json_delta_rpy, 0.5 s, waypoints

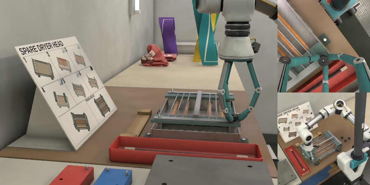R 344 206 65, 0 0 -100, -39 92 0, 21, tips 0 -18 199, 15 8 199, -11 12 199. Camera 368 1149 325, 22 -95 -21, -97 -23 0

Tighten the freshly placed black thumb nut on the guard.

{"arm": {"position": {"x": 0.0, "y": -0.5, "z": 0.3}, "rotation": {"roll": 0.0, "pitch": 0.0, "yaw": -0.4}, "grip": 0.17, "thumb": {"thumb_x": 0.0, "thumb_y": -4.2, "thumb_z": 0.1}, "index": {"index_x": 3.4, "index_y": 2.1, "index_z": 0.3}, "middle": {"middle_x": -3.4, "middle_y": 2.2, "middle_z": 0.4}}}
